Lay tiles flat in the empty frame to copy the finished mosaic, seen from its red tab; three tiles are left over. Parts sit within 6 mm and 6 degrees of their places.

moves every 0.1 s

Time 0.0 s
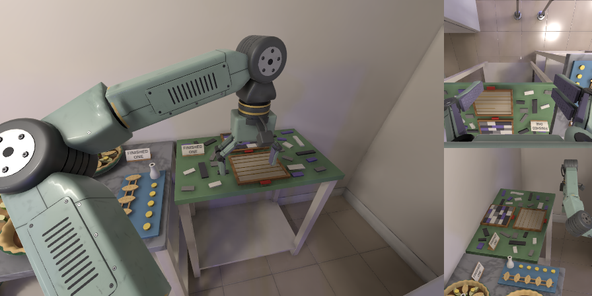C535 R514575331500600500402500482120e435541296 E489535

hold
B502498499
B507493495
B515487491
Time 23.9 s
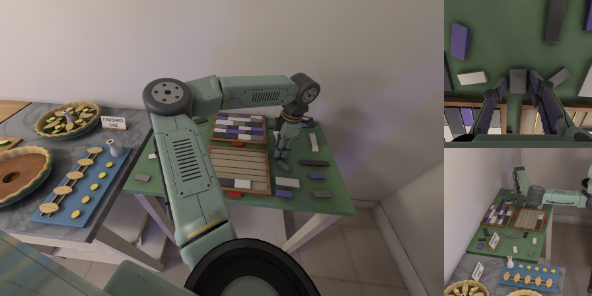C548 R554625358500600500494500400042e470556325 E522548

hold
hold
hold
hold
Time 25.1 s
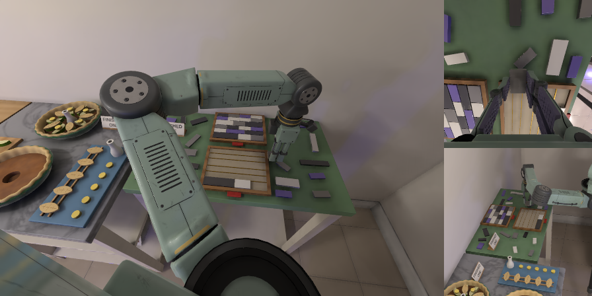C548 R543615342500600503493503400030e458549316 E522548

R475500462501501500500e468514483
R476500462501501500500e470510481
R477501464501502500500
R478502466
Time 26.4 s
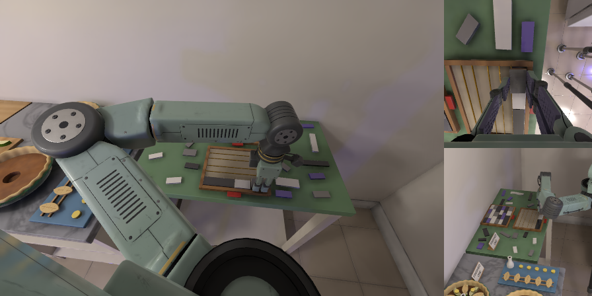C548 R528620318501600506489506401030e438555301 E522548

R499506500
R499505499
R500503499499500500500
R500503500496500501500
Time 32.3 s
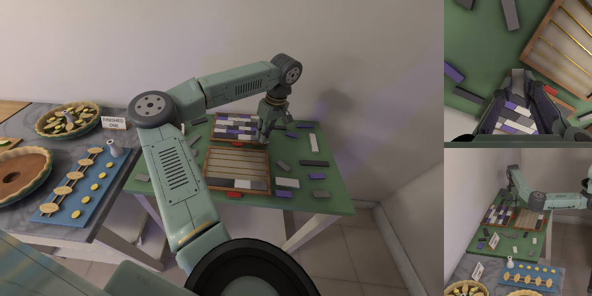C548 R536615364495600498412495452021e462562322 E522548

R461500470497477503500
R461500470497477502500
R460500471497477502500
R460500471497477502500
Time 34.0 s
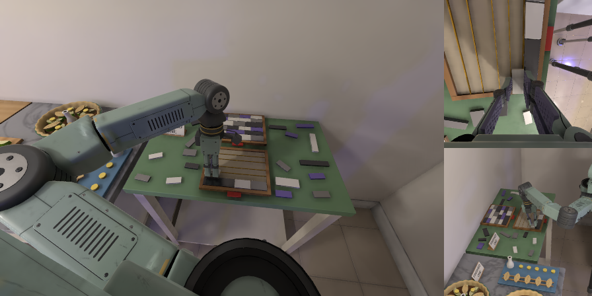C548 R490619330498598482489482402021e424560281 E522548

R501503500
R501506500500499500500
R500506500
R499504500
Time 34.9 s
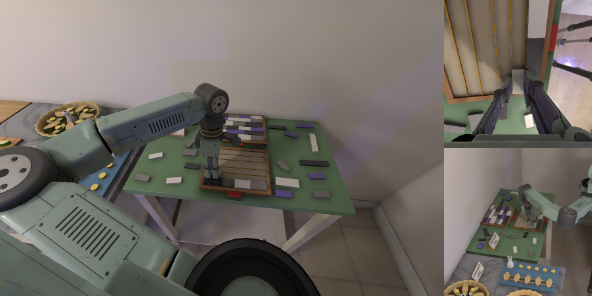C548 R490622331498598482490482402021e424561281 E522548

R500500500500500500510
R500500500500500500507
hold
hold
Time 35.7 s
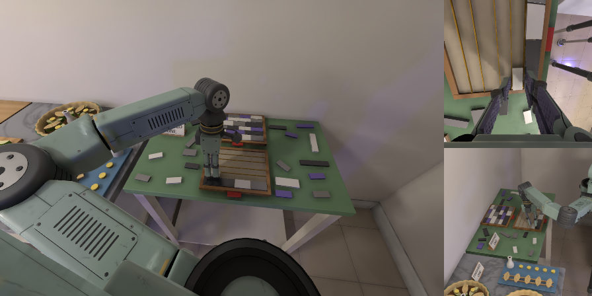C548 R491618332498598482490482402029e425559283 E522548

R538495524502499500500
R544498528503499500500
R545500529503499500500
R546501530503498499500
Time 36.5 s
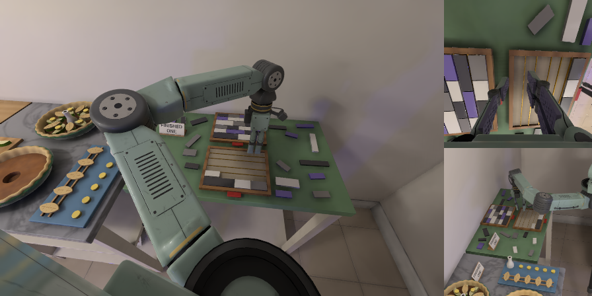C548 R530617356499599489493489401035e453556315 E522548

R546500530504499499500
R547501531504498499500
R547501530
R547500530503499500500
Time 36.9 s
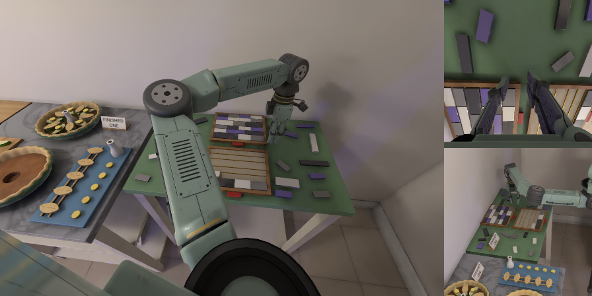C548 R550617368500600493495493400035e473557326 E522548

R547500530504499500500
R547501531504498500500
R546501531504498499500
R547501531504499499500
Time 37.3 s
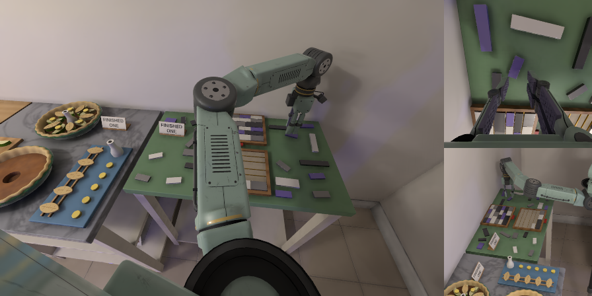C548 R571617381500600497497497400035e496559332 E522548

R544501529504499500500
R541503528504499500500
R534507523504499500500
R521511515
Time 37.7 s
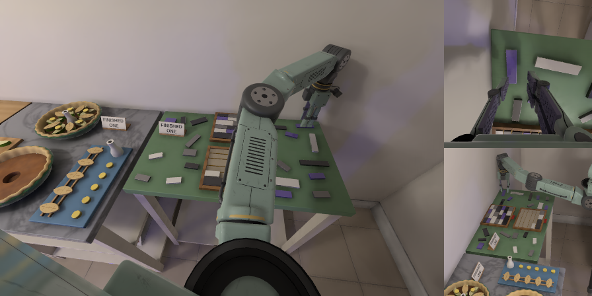C548 R588618392500600501499501400035e522563331 E522548

R510511508
R503508504
R501504502
hold
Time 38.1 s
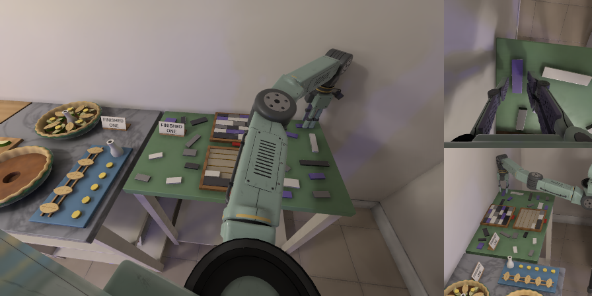C548 R591621394500600502499502400035e526566330 E522548

hold
hold
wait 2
R499500500
hold
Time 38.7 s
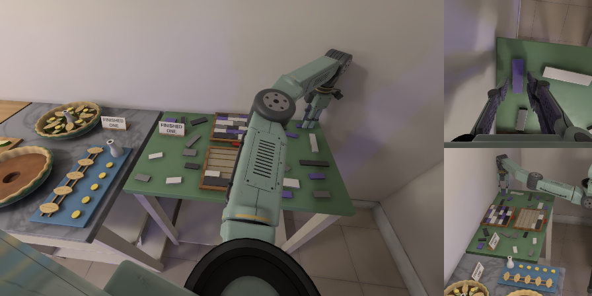C548 R591621395500600502499502400035e526566331 E522548

hold
hold
R501506500501500500500
R501512501502501500500
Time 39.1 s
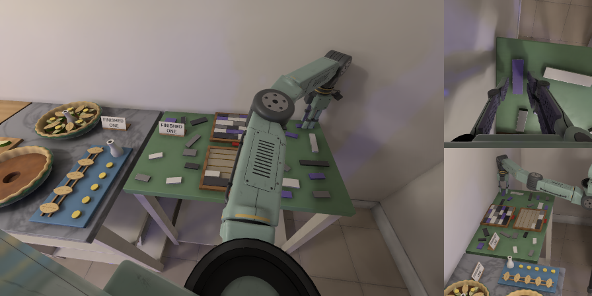C548 R591623395500600503499503400035e526566331 E522548

R501511501
R500506500
R500502500
R500501500
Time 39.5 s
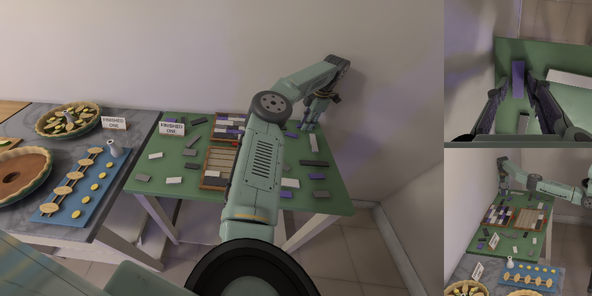C548 R591625395500600504498504400035e525567331 E522548

hold
hold
R500500500500500500480
hold
hold
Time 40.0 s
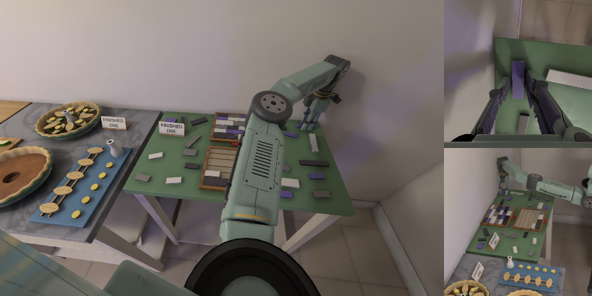C548 R591625395500600504498504400028e525567331 E522548

hold
hold
hold
R500498500
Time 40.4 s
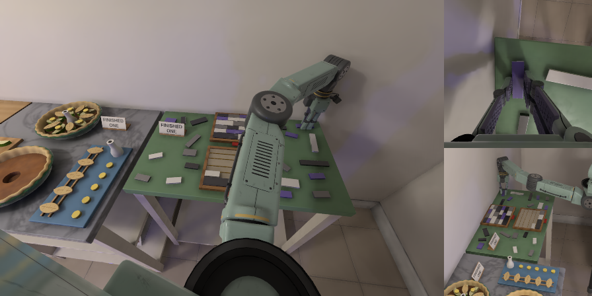C548 R591625395500600504498504400021e525567331 E522548

R500490500500500500493
R498481499500500500504
R488477491499500500500
R477479482
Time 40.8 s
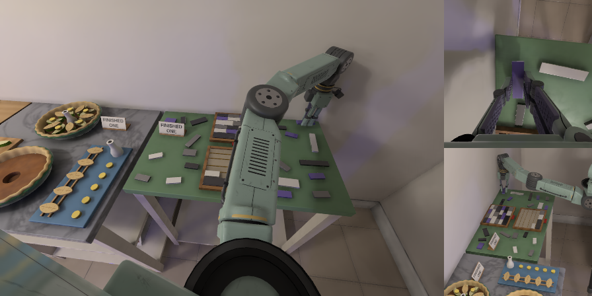C548 R588618392500600504498504400021e522563331 E522548

R467487475497501500500
R462494471496501500500
R460499469496501500500
R459500469496501500500
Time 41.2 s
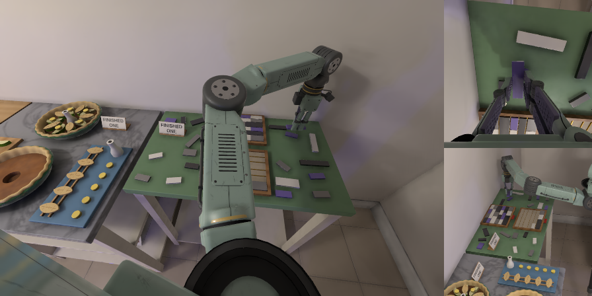C548 R572615380500600500497500400021e498558332 E522548

R459500468496501500500
R460500468496501500500
R459500468496501500500
R459500468496502501500
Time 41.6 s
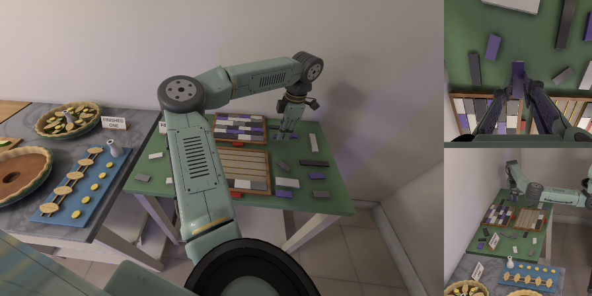C548 R554615367500600496495496400021e477556327 E522548

R460500469496502501500
R460500468496501500500
R460500469496501500500
R460500469496501501500
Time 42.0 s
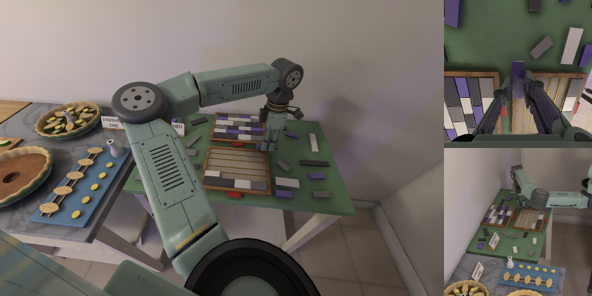C548 R537615353500600491493491401021e459555319 E522548

R459500468496501501500
R460500468496501500500
R460500469496501500500
R460500469496501501500
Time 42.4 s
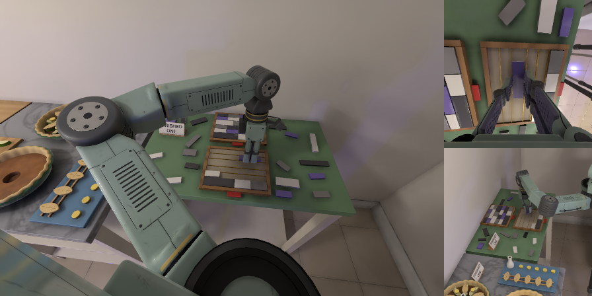C548 R520615340499599487492487401021e443555306 E522548

R462501470496502501500
R466503473496502500500
R475506481497501500500
R483508487498500501500
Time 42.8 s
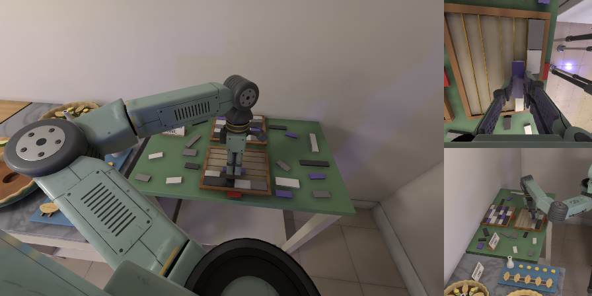C548 R507617330499599483490483402021e431557293 E522548

R491508493
R497505498499500500500
hold
hold
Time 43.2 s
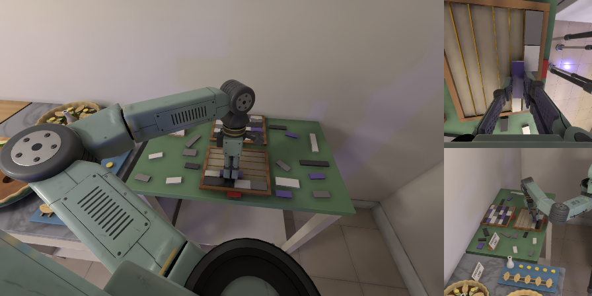C548 R505619329498598482490482402021e430559292 E522548

R500500500
hold
R500501500
R501504500
R501506500
R500506500500501500500
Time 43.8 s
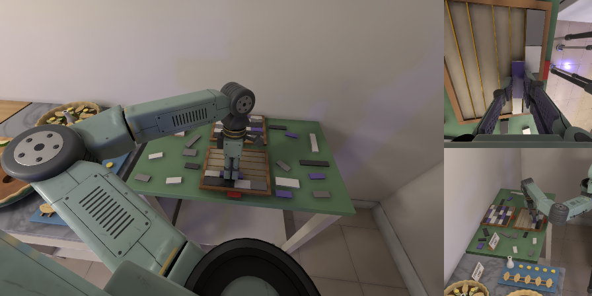C548 R506621329498598482490482402021e430559292 E522548

R499505501
hold
R499501501
hold
hold
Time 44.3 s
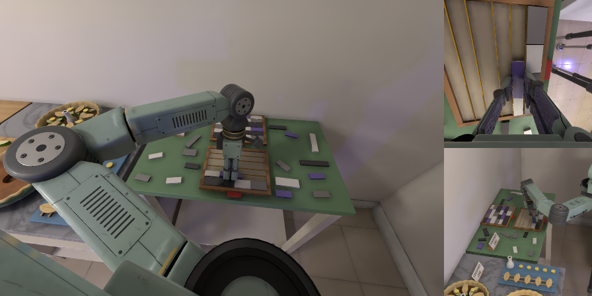C548 R505622329498598482489482402021e430560292 E522548

hold
R500500500500500500510
R500500500500500500507
hold
hold
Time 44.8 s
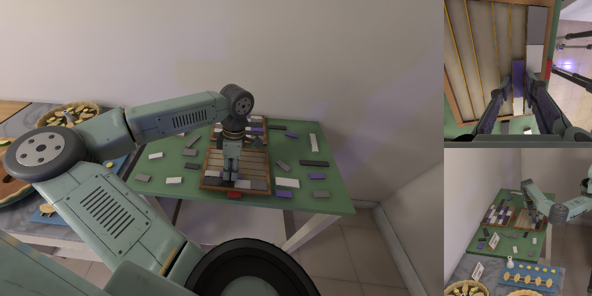C548 R505622329498598482489482402028e430560292 E522548

R500496500
R500489500
R507486508501500500507
R519489522502500500500
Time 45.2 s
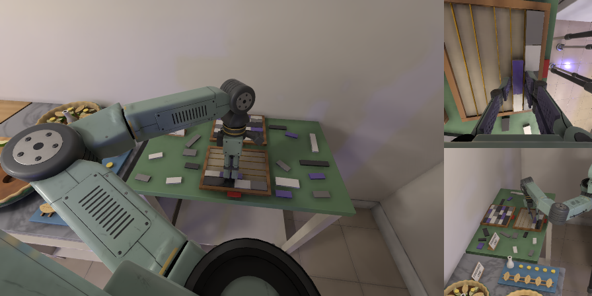C548 R506618330498598482489482402030e431558293 E522548

R529495534502500500500
R535498540503500500500
R536500542504500500500
R536500542504500499500
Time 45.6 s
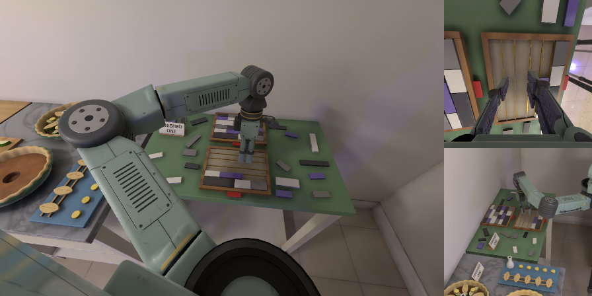C548 R520617346498599486489486402035e444557308 E522548

R536501542504500499500
R536501543504500499500
R536500542504500500500
R535500542504501500500
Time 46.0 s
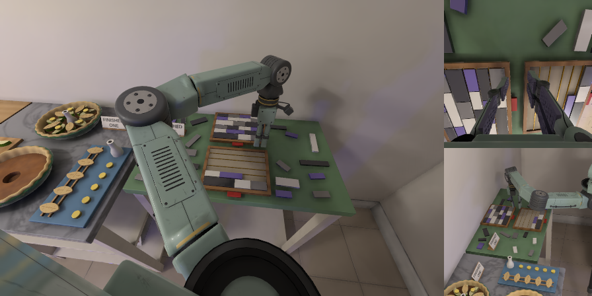C548 R536617364499600490489490401035e461558321 E522548

R536500542505501499500
R535501542505500499500
R535502542505500499500
R533504539504500500500
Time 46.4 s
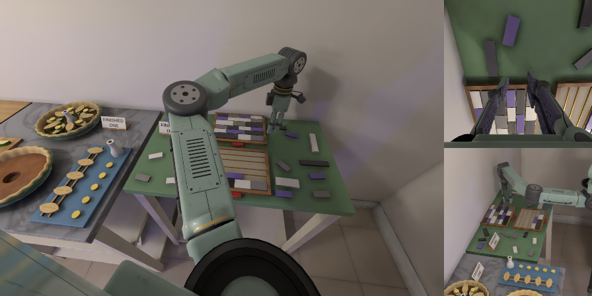C548 R551617382500600496488496401035e481560329 E522548

R526507531504500500500
R517510520
R508510510503500499500
R503508505
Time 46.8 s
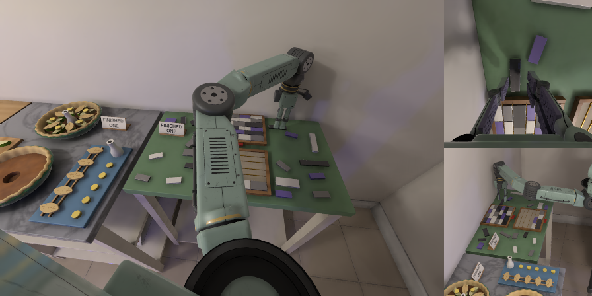C548 R560620392500600499488499401035e492563332 E522548

R500505501
R500502500
hold
hold
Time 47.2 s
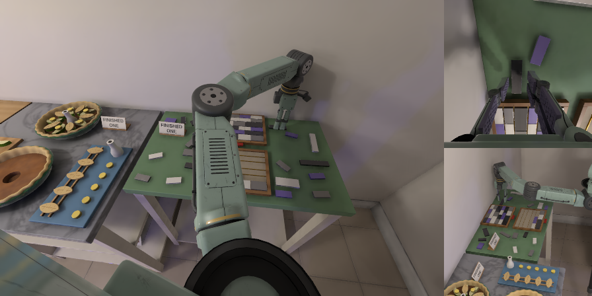C548 R560621392500600500488500401035e492563332 E522548

R501506501
R502512503
R501511502
R500506501
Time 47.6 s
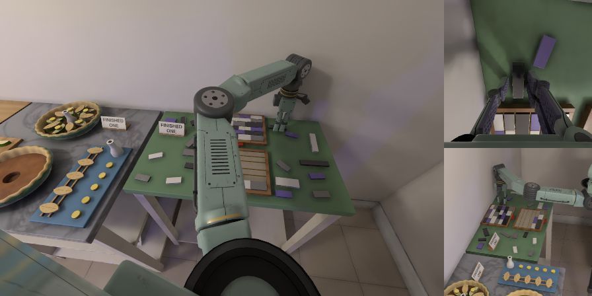C548 R560625393500600500488500401035e493565333 E522548

hold
hold
hold
R500500500500500500480
hold
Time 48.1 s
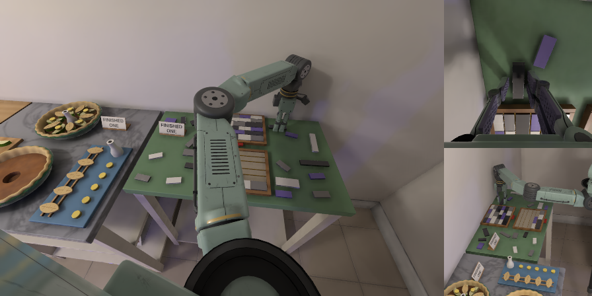C548 R560625393500600500488500401033e493565333 E522548

hold
hold
hold
hold
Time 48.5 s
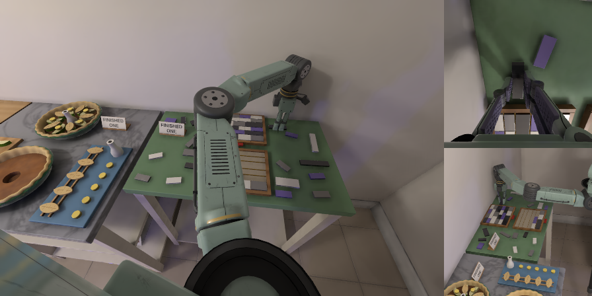C548 R560625393500600500488500401021e493565333 E522548

R500495500500500500493
R500486500500500500504
R497478493
R490477480499500501500
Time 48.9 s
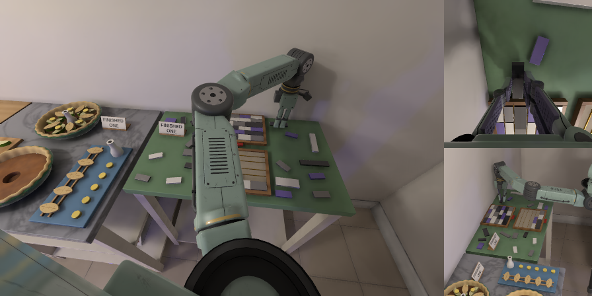C548 R559619391500600500488500401021e492563332 E522548

R483482468497500501500
R479491461496500500500
R477498457496500500500
R476500456496500500500
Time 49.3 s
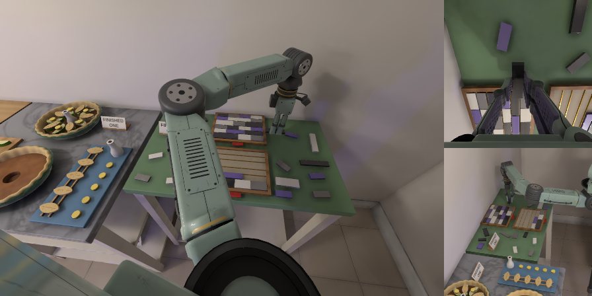C548 R550615374499600497488497401021e477558328 E522548

R476500455495500501500
R477500454495500501500
R476500454495499500500
R476500455495499500500
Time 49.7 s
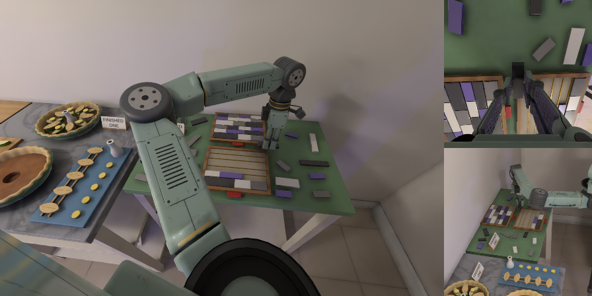C548 R540615355499600491489491401021e461556320 E522548

R477500456495500501500
R477500455496500501500
R477501456496500500500
R479502459496500500500
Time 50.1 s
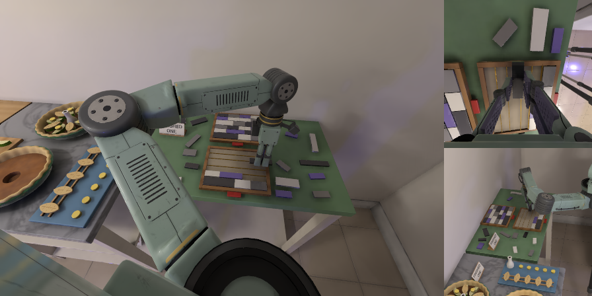C548 R530616336499599486489486402021e448556311 E522548

R483504467496499500500
R488507477496499501500
R493508486
R497507494
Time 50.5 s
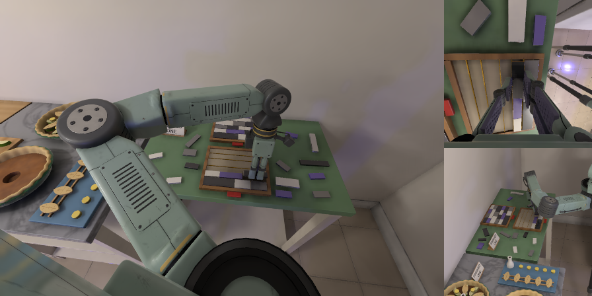C548 R525618327498598482490482402021e442557306 E522548

R499504498
hold
hold
hold
R500503500
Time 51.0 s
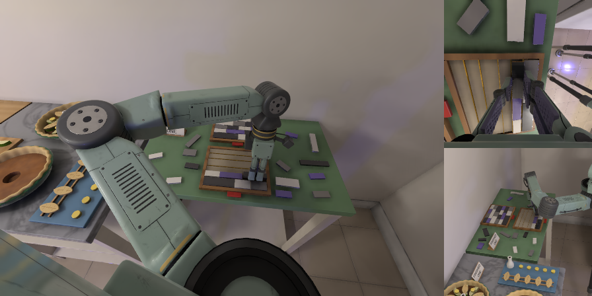C548 R525619326498598482490482402021e442557306 E522548

R500506500
R500506500500501499500
R500505500
R500503501500500500500
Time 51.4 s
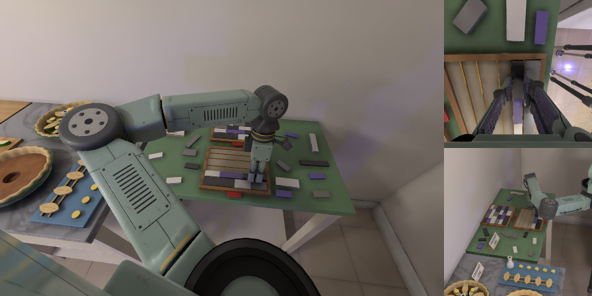C548 R525622326498598482489482402021e441559306 E522548

R500502501
hold
hold
hold
R500500501500500500510
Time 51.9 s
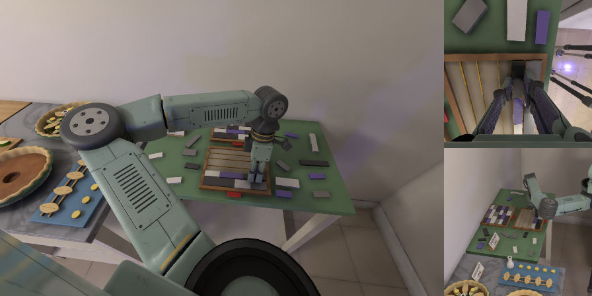C548 R525622327498598482489482402021e441559306 E522548

R500500501500500500507
hold
hold
R500496500
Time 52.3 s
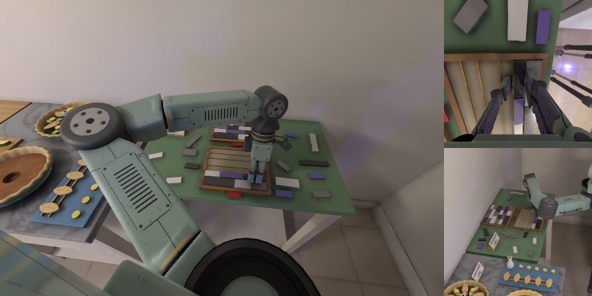C548 R525622327498598482489482402028e442559306 E522548

R500489500
R506486502501504500507
R517489507502510500500
R526495511504517499500
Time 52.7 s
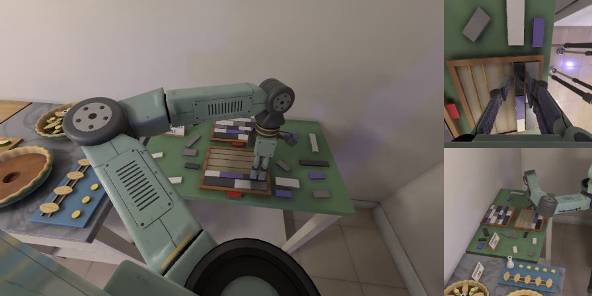C548 R527618328497599483485483403031e445557309 E522548

R531498513505521498500
R532499514505523498500
R532500515505524498500
R531501514505524497500
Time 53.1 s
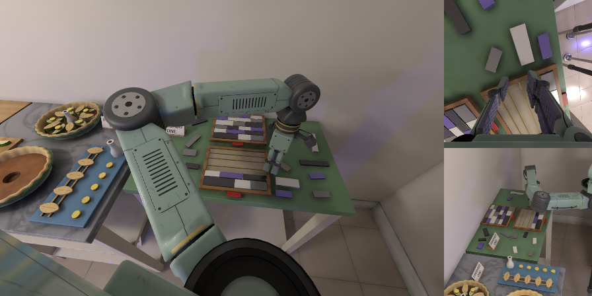C548 R542617334495600492451491413035e457558318 E522548

R528503513505523496500
R524506511505521496500
R518510508504516497500
R510510505502510498500
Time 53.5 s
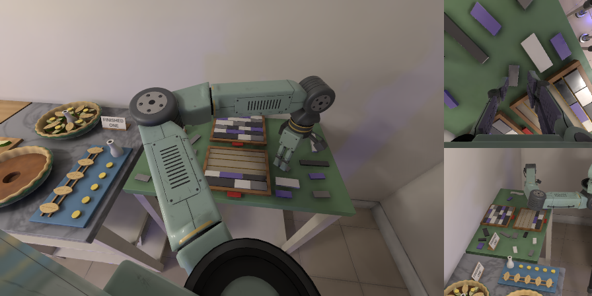C548 R552619339499600499427499432035e464561323 E522548

R504508502501505499500
R501504501
hold
hold
